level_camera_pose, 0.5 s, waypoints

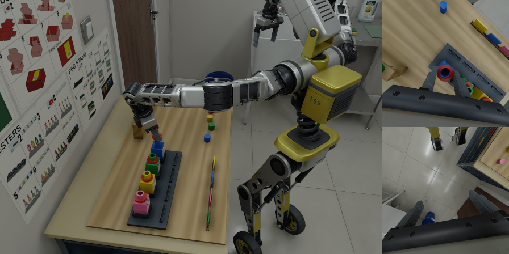R 373 604 1388, 0 100 0, -82 0 -57, 110. L -113 749 851, 29 95 11, 34 0 -94, 37. Base. Camera 899, 1 64 77, 100 -2 0
R593651597500600500418500443110 L472687463529595511534500406037 B500500500

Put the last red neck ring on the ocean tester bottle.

L472689463529595510533500406027
